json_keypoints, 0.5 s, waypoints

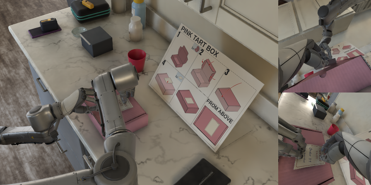R 725 -44 95, 0 0 -100, 66 75 0, 12, tips 16 36 134, 25 65 136, 7 65 135, -11 65 131. L 637 -26 95, 83 -39 -41, -42 7 -91, 0, tips 17 -43 134, 25 -55 135, 6 -59 135, -11 -56 131. Base. Camera 237 -742 976, 44 55 -71, 78 -62 0
{"right": {"points": [724.9, -44.0, 214.7, 714.3, -56.3, 94.7, 735.7, -32.2, 94.7], "thumb": [16.2, 36.3, 134.2], "index": [25.0, 64.6, 135.6], "middle": [6.6, 64.9, 135.3], "ring": [-10.9, 64.9, 130.9]}, "left": {"points": [537.6, 20.0, 144.3, 632.7, -25.8, 86.4, 641.1, -27.1, 104.5], "thumb": [17.3, -43.2, 134.1], "index": [25.3, -54.9, 135.1], "middle": [5.9, -58.7, 134.6], "ring": [-11.5, -56.3, 130.7]}, "base": [0.0, 0.0, 0.000]}

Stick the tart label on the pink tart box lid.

{"right": {"points": [721.0, -40.9, 194.9, 710.5, -53.1, 74.9, 732.1, -28.8, 74.9], "thumb": [16.1, 36.1, 134.3], "index": [24.4, 64.9, 135.6], "ring": [-11.0, 64.7, 130.9]}, "left": {"points": [537.5, 19.8, 144.8, 632.6, -26.0, 86.8, 640.9, -27.3, 105.0], "thumb": [14.4, -49.1, 132.6], "index": [23.4, -49.4, 133.1], "middle": [5.8, -57.0, 133.8], "ring": [-11.4, -56.7, 130.9]}}
